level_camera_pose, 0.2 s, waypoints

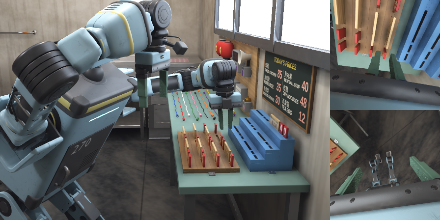R -30 207 868, 0 100 0, -41 0 -91, 110. L 225 401 1215, 7 100 0, 100 -7 2, 22. Base. Camera 541, 0 27 96, 100 1 0
R492552467500600500459500409110 L556600554507600500600493502022 B500500500

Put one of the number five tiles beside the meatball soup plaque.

L544604549502600500600498502022
